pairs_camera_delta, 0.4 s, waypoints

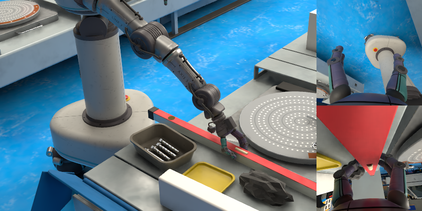R 216 125 1324, 51 86 5, 70 -44 55, 30, tips 0 -21 96, 8 20 97, -8 20 97. L 25 -395 1811, 6 86 51, 3 51 -86, 83, tips 0 50 96, 8 -49 97, -8 -49 97. Camera 877, -6 -86 -51

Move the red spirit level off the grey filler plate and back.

R: position x=+0 y=-1 z=+0 grip=-24 thumb thumb_x=+0 thumb_y=+34 thumb_z=-21 index index_x=+0 index_y=-28 index_z=-13 middle middle_x=+0 middle_y=-29 middle_z=-13
